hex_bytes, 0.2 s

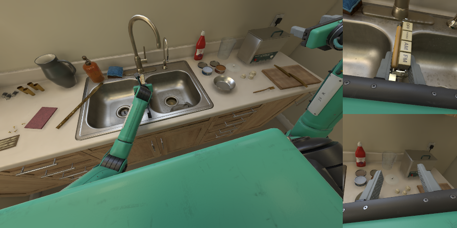R 461 154 459, 11 19 97, 92 -40 -3, 66. L -192 543 601, -21 45 87, 97 1 23, 29. Camera 1505, 0 83 55, 100 0 0

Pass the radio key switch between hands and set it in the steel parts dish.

7FB7F77FD80080080066B89585B76B709953879FFE
